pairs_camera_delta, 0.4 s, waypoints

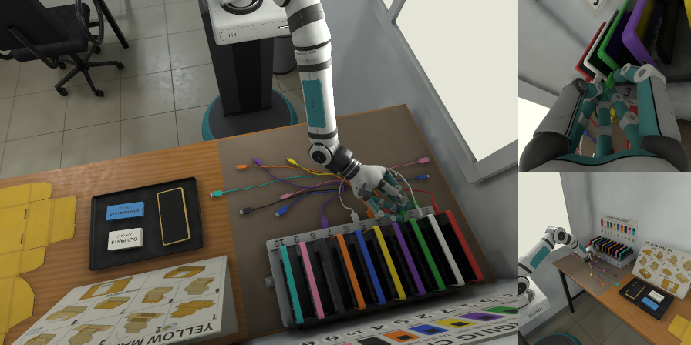R 378 90 697, 78 61 -12, 1 18 98, 0, tips 0 -11 145, 34 -12 146, 7 4 151, -4 4 150, -8 -6 151. Base. Camera 1599, -2 -39 -92

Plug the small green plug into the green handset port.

position x=-6 y=+1 z=-3 rotation rx=+0.2 ry=+3.2 rz=+7.5 grip=+2 thumb thumb_x=+0 thumb_y=+6 thumb_z=-3 index index_x=-9 index_y=+3 index_z=-3 middle middle_x=-13 middle_y=-13 middle_z=-10 ring ring_x=+10 ring_y=-13 ring_z=-9 little little_x=+18 little_y=+9 little_z=-11 | base forward=-1 left=+0 turn_left=+0.0
